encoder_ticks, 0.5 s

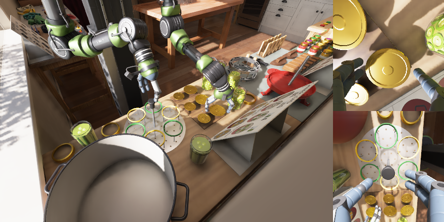R joints -32 -19 130 -22 -77 -148, 363 -91 230, 0 -1 -100, -100 3 0, 61, tips 0 -39 145, 12 39 147, -12 39 147. L joints -5 1 79 -34 -55 -120, 503 230 37, -1 -1 -100, 75 66 -1, 96, tips 0 57 146, 12 -56 147, -12 -56 147. Torso joints 792. Base. Camera 787 -332 641, -54 41 -73, 62 79 -2
1682,1837,3522,1801,1168,363,61,0,-39,145,12,39,147,-12,39,147,1986,2055,2949,1662,1419,685,96,0,57,146,12,-56,147,-12,-56,147,792,0,0,2048

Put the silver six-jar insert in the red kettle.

1685,1831,3495,1801,1200,374,56,0,-37,145,12,36,147,-12,36,147,1986,2054,2950,1662,1418,685,88,0,54,146,12,-53,147,-12,-53,147,792,0,0,2048
